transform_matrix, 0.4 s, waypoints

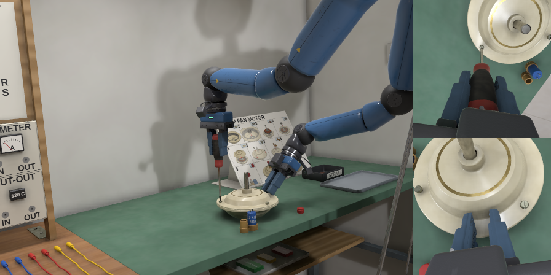R 507 -111 64, 35 58 -74, 86 -51 0, 19. L 613 18 210, 0 0 -100, -99 16 0, 30. Base. Camera -80 1169 438, 53 -84 -14, -85 -53 -6
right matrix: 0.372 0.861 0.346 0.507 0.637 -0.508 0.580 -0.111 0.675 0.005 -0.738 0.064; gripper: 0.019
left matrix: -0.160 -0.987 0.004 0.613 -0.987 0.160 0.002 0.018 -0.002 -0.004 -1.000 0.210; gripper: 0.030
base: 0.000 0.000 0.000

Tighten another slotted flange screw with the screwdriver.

right matrix: 0.374 0.862 0.344 0.507 0.639 -0.508 0.578 -0.111 0.673 0.003 -0.740 0.061; gripper: 0.020
left matrix: -0.904 -0.428 0.003 0.613 -0.428 0.904 -0.008 0.021 0.001 -0.008 -1.000 0.206; gripper: 0.000
